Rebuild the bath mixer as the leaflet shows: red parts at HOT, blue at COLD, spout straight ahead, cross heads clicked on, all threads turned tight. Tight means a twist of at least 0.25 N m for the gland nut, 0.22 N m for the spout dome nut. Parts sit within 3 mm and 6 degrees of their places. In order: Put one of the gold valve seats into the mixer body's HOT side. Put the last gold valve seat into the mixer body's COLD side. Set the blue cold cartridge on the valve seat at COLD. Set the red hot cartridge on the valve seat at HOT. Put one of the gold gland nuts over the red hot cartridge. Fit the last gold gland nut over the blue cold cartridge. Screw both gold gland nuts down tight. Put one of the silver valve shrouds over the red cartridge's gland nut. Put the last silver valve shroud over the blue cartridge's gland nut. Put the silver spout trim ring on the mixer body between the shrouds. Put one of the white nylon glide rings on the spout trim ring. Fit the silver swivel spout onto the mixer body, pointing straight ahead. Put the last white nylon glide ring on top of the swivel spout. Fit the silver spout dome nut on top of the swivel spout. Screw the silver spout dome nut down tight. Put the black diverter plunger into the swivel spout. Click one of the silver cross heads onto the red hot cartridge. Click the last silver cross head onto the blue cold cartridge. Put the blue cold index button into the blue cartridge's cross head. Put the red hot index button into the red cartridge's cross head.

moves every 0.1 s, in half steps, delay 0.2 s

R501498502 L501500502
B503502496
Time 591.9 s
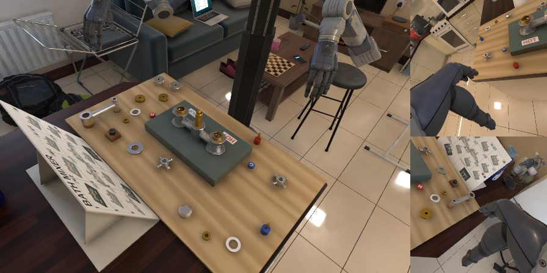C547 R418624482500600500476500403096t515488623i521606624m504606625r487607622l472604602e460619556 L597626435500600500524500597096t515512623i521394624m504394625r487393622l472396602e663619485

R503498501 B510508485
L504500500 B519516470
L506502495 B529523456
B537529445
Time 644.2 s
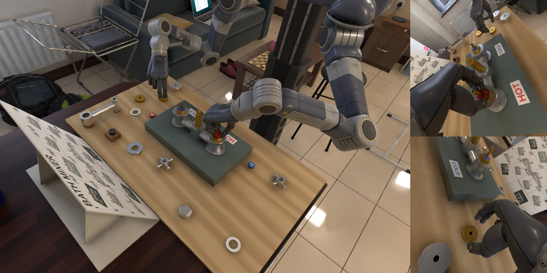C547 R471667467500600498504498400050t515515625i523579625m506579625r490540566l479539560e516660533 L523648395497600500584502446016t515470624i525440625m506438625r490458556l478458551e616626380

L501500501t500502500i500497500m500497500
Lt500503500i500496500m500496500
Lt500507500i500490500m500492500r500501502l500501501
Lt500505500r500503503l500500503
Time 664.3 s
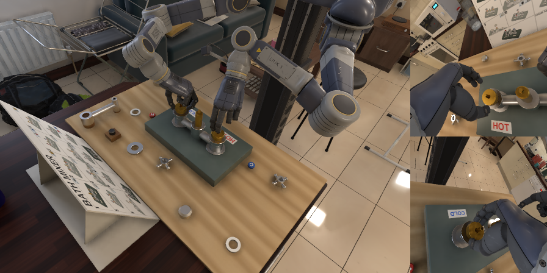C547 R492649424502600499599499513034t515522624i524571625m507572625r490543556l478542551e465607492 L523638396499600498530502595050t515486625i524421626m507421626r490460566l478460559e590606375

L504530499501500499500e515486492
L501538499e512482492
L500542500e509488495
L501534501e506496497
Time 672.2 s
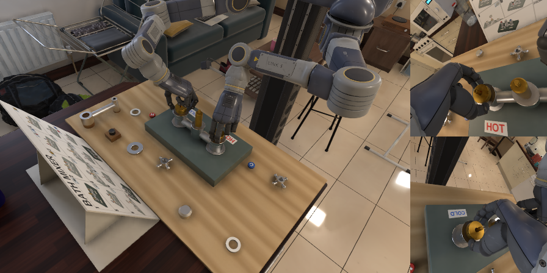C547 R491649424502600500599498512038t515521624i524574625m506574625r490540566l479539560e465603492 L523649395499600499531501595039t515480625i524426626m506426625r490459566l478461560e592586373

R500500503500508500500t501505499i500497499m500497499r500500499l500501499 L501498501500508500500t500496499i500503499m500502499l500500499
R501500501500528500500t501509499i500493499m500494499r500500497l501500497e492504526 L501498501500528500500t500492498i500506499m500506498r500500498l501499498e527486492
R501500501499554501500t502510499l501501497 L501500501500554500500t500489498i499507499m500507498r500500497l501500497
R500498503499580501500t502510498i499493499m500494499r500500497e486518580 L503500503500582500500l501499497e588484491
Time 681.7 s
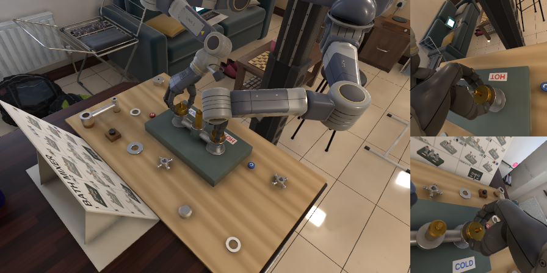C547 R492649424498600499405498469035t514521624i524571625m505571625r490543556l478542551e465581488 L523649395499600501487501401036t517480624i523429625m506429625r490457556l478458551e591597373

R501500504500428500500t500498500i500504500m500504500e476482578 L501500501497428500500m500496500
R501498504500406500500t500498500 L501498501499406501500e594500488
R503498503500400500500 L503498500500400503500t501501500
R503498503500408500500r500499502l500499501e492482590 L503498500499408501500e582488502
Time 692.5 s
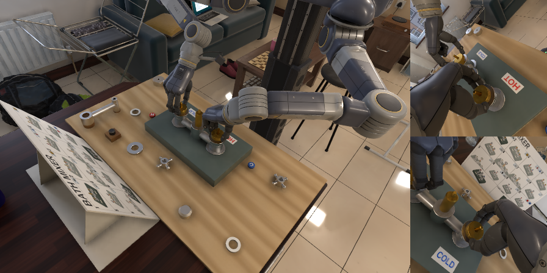C547 R492650424500600499441499419035t514522624i524572625m506572625r490542556l478542551e460581508 L523650395498600499549500413035t515479624i524429625m506428625r490457556l478458551e610600371

R500500500501558501500 L503500503499558499500
R501500501501528501500 L503498503499528499500
R500498503
hold
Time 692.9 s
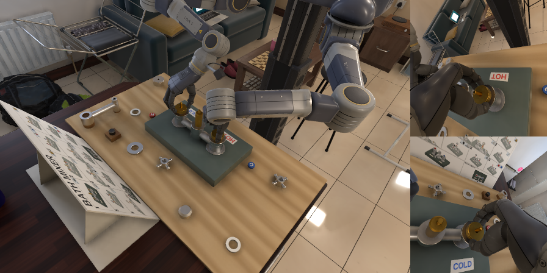C547 R492650424499600499406499466035t513521624i524571625m506571625r490543556l478542551e465584489 L523650395498600501490501401035t516480624i524430625m506429625r490457556l478458551e593598373

hold
Rt502508499i499498500m500498500 L503500503499498499500t500493499i500502500m500502499
R500500503501494499500t500501500i500499500m500499500 L503500503499492499500t500499500i500501500m500501500
R500500503501472499500t500499500i500501500m500501500 L501500501499470501500t500501500i500499500m500499500e526498493
R500500503500446500500t500497500i500503500m500503500 L501500501499444501500t501502500i500497500m500497500
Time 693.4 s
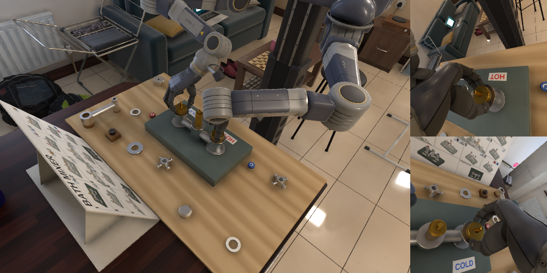C547 R492650424499600499405498469035t514521624i524571625m506572625r490543556l478542551e465584488 L523650395499600501487501401036t516480625i524430625m506429625r490457556l478458551e592598373

R500500503500420500500t500497500i500504500m500504500e476484587 L503500500499418499500t501503500i500495500m500495500e579504489
R501500504500402500500m500504500 L501498501500400500500
R501498504500398500500i500502500e486480607 L501498501499398501500i500497500m500497500r500501501l500501501e595494498
R504498504500402497500r500499502l500499501e497464586 L501498501500402503500t499500500r501503503l500500503
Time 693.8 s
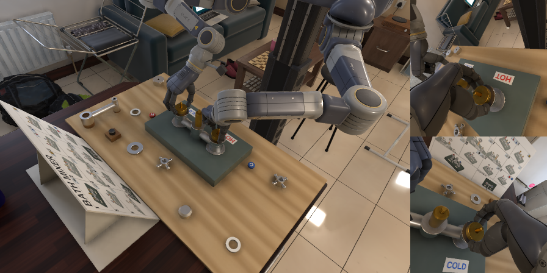C547 R491650423499600499423499436041t514517625i524574625m506574625r490543556l478542551e462582499 L523650395499600500526500403041t516483625i524427625m506426625r490457556l478458551e603598371

R500498503499416499500t501500500i500501500r500498506l501498505e504458555 L501498501500416503500r500502506l500501503e561462499
R500498500497432500500m501500500r500499504l500499504 L501498501500432503500m501499500r500501504l501502506e535444500
R499498499499440499500r500497504l501498504 L501500499500440500500t500499500r500500503l501501503
R497498500499444499500r500498504l501498503 L501500499500442500500r500499504l500500503e508436503
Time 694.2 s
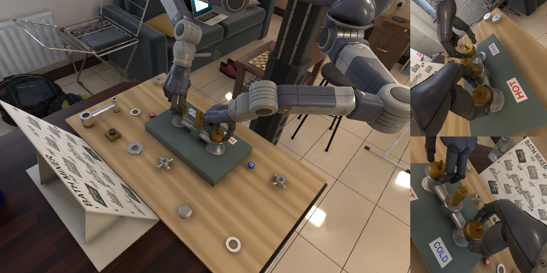C547 R492650424500600500484500401045t514516625i524576625m506577625r490542558l478541552e461575517 L523650395499600499583500444046t515484625i524424625m506423625r490460559l478459553e620594371

R500498500499442499500e489576518 L501500501500442500500r500500504l500500502
R501498501499440499500l500500502e489612512 L501498504500442500500r500499503e491460502
R501498501499440499500r500500502e497616497 L501498507501440501500r500500502e490500498
R501500501499436501500e506606476 L501500504501436501500l501500501
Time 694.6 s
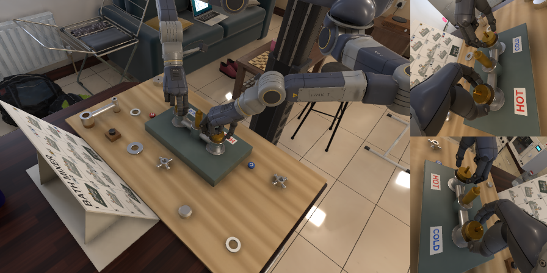C547 R491650424500600499527499404045t515516625i524576625m507577625r490539564l479538557e460580521 L523650395500600498599500485045t515483625i524424625m506423625r490460564l478460558e622579371

R503500500499428501500r500501501l500500501 L501500499500428500500
R501500501500422500500 L500498497499422501500
R501500501501412501500 L500498500499412501500e422522494
R501500501500402503500 L499498501500400500500
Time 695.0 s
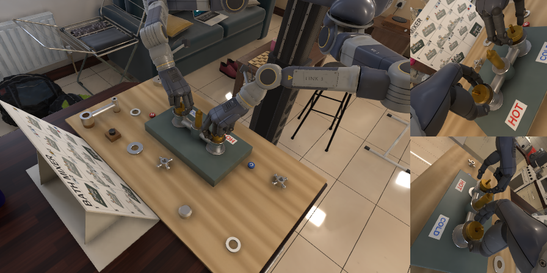C547 R491650424501600499570498428045t515516625i524576625m507577625r490540566l479539559e460601517 L523650395500600499594500533045t515483625i524424625m507423625r490460566l479460559e618580371

R500498500499406501500l500501501e515482403 L499498501500404500500e390518510
R500498500500420500500e517470417 L501500501499420499500
R501498501501448501500 L504498502499448499500
L505498503499478499500
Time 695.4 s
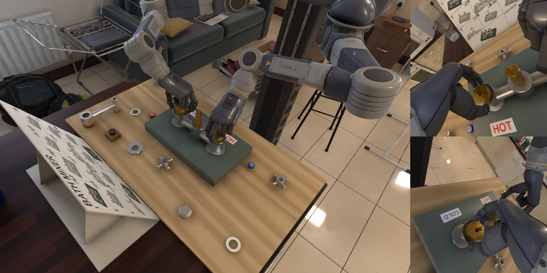C547 R491650424502600499599498489045t515516625i524576625m507577625r490540566l479539559e462602499 L523650395499600499551501586045t515483625i524424625m507423625r490460566l479460559e598585371

R504498502499496501500
L503500503
Rt500501500i500499500m500499500 L501500501500500500500t500499500i500501500m500501500
Rt500506500i500495500m500495500 L500500500t500495500i500505500m500505500
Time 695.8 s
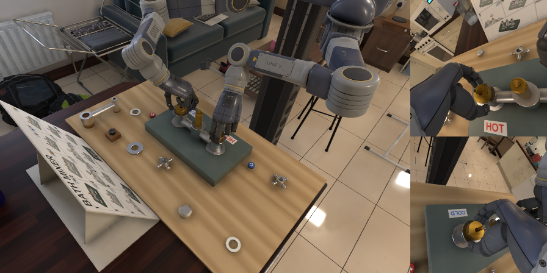C547 R491650424502600500599498513045t515516625i524576625m507577625r490540566l478539560e464599492 L523649395500600498530502595045t515483625i524424625m507423625r490460566l479460559e591586373

R501500501501502501500 L500500500500502500500t500494500
R501500501501504501500t500505500i500495500m500495500 Li500505500m500505500
R500500503500504500500t500501500i499499500m500499500 L503498503500504500500t500499500i500499500m500501500
R500500503500504500500t501505499i499498499m500498499l501500499 Lt500496499i499503499m500502499
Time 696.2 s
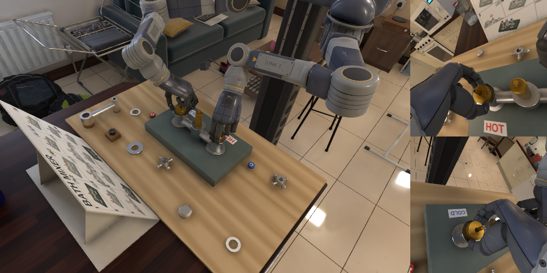C547 R491650424501600500599499512038t515520625i524573625m507573625r490540566l478539560e464599492 L523650395500600498530502595038t515480625i524427626m506426625r490460566l479460559e591586373

R500500503500504500500t501509498i499496499m500496498r500500497l501500497 L503500503500504500500t500491498i499505499m500504499r500500497l500500498
R501500501500520500500t501512498i499494499m499494498 L501500501500520500500t500489497i499508498m500506498
R501498501500544500500r500500497l501500497e488504540 L501500501500544500500t500490498i499507499r500500497l501500497
R500498503499570501500i499493499m500493499r500500497l500500498 L501500501500570500500t500489498i499507499r500500497e576482488
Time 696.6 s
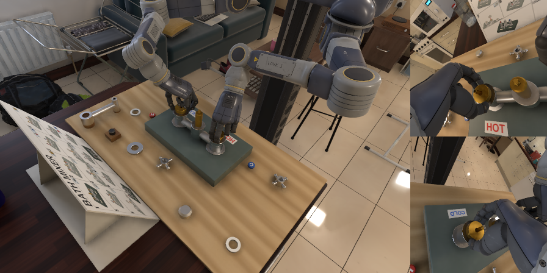C547 R491650424501600500600499509036t514522624i524573625m507573625r490540565l479539559e464599493 L523650395500600498533502594036t515478624i524427625m507427625r490460565l479460559e592586373

R500500503499592501500l500500498 L501500504501592499500t500493499i500505499m500503499l501499498
R501500501499596499500r500500497l500500498e488502589 L501500504500596500500m500504499r500500497l500500498e599484497
R499500501499588499500r500500497l500501498 L501500504501588501500t501491498i500506499m500505499r500500497l500500498
R499500501499580499500e495478558 L501500504503580500500t501490498i499507499m500506499l500500498e553464509
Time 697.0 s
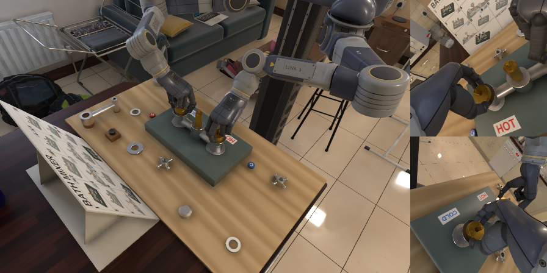C547 R491650424501600500592499461035t514522624i524573625m507573625r490540561l479540556e461600507 L523650395500600498574501568035t515478624i524427625m506427625r490460562l479460556e607583370

R499498501499570499500m499494498r500501498l500501498e496454541 L501500504501570501500r500499497l500499498
R499500501500564500500 L501500501500562500500l500499498
R499500501500562500500 L501500501500560500500
R499500501500560500500m500495499r499501498l500501498e501432501 L499500501500560500500e513562494
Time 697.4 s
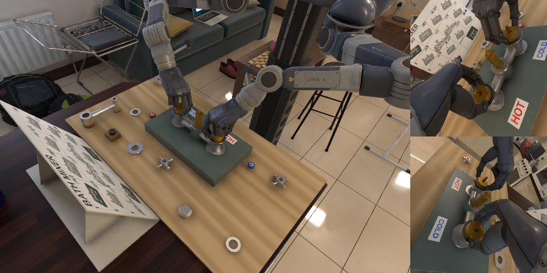C547 R491650424501600499553498415035t515522625i524572625m507572625r490540558l479541553e460594521 L523650395499600499599501513035t515477624i524428625m506427625r490460559l479460553e620576371

R500500503500560500500 L500500503500562500500r500499499l500499499e506594492
R500500503500560500500 L500500503501562501500e497600497
R500500503500562500500m500495498r500502499 L500500503500562500500e479586500
R500500503500570500500 L500500503499570499500t500489498i499505499r499499499
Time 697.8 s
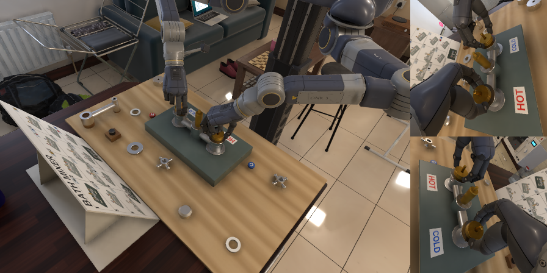C547 R491650424500600499510499401035t515522625i524572625m506572625r490542556l478542551e460580521 L523650395499600499595501468035t515478624i524429625m506428625r490459557l478459552e623587371

R499500501500580500500 L500500503499580499500
R499500501500588500500e501520424 L500500503500588500500
R499500501500598500500 L500500503500596500500
R499500501499600501500e522518389 L498500504499598499500e396488507
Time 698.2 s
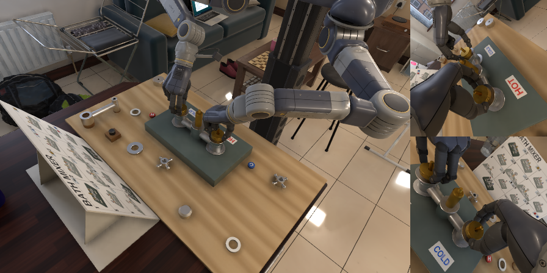C547 R491650424500600499459499409035t515522625i524572625m506572625r490543555l478542551e460581514 L523650395499600500566501425035t515478624i524429625m506428625r490458556l478458551e615601371

R500500503500586503500 L500500506499586499500e409470509
R500500503501564501500i500496499 L500500506499564499500
R500500503501534499500 L500500506497534500500
hold
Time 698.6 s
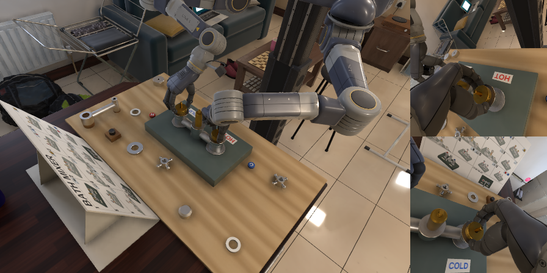C547 R491650424499600498410498456035t514521625i524571625m506571625r490543555l478542551e463585493 L523650395499600501503501400035t516479624i523429625m506429625r490457556l478458551e596599372

R500498503501502501500
L500500503499500499500
Rt503513497m500497499
hold
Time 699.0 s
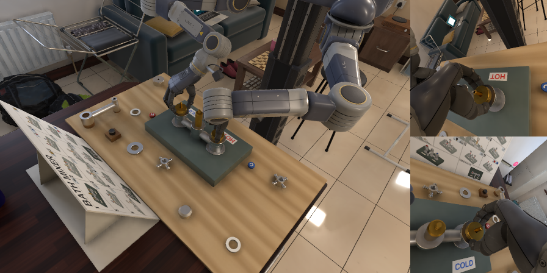C547 R491650424499600499405498470035t513521625i524571625m506571625r490543555l478542551e465586488 L523650395499600501488501401035t516480624i523430625m506430625r490457556l478458551e592598373

Rt502508499i499498500m500498500 Lt499492499i500502500m500502500
R499500501500498500500t500502500i500499500m500499500 Lt500498500i500501500m500501500
R499500501500490500500t500499500i500501500m500501500 L500500503497490500500t500501500i500499500m500499500
R498500504500466500500t500498500i500502500m500502500 L500500503497464500500t500502500i500497500m500497500e532504493
